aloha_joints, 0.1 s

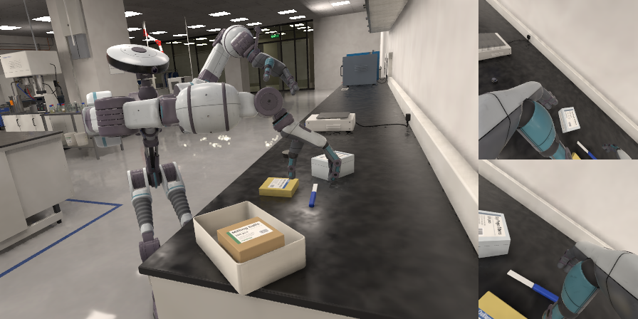R joints 132 -4 -93 65 -96 55 -156, 813 363 937, -2 1 -100, 65 76 0, 95, tips 21 0 154, 30 115 155, 6 115 154. L joints 80 145 -24 142 -80 55 -31, 457 479 1190, 76 -21 -61, 7 -92 39, 119, tips 21 13 152, 30 -130 154, 6 -130 154. Torso joints 299. Camera 1565 -160 1260, -90 35 -28, 39 92 -9
[1.393, 2.535, -0.413, 2.473, -1.405, 0.965, -0.534, 1.00, 0.021, 0.013, 0.152, 0.030, -0.130, 0.154, 0.006, -0.130, 0.154, 2.301, -0.071, -1.622, 1.139, -1.672, 0.955, -2.720, 0.80, 0.021, 0.000, 0.154, 0.030, 0.115, 0.155, 0.006, 0.115, 0.154, 0.299]

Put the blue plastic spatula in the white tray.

[1.393, 2.535, -0.413, 2.473, -1.405, 0.965, -0.534, 1.00, 0.021, 0.013, 0.152, 0.030, -0.130, 0.154, 0.006, -0.130, 0.154, 2.283, -0.068, -1.639, 1.150, -1.699, 0.932, -2.704, 0.65, 0.021, 0.009, 0.153, 0.030, 0.105, 0.155, 0.006, 0.104, 0.154, 0.299]
